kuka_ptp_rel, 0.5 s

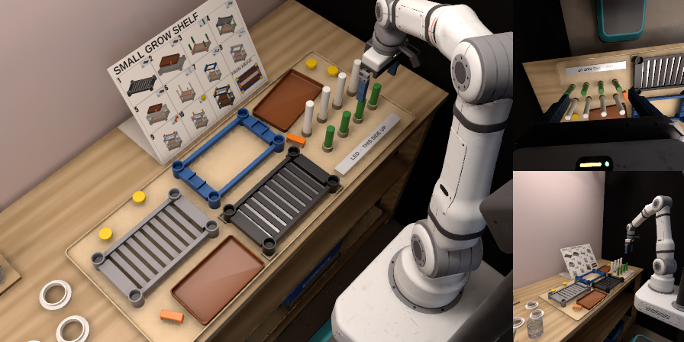R joints 34 10 113 0 57 -34, 424 -246 256, 0 0 -100, 0 100 0, 110. Torso joints 481. Base. Camera -27 625 1286, 39 -40 -83, -71 -70 0

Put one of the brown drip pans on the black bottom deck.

PTP_REL {A1 -1.95, A2 1.48, A3 -3.92, A4 -0.01, A5 2.43, A6 7.89}
GRIP(67.6)
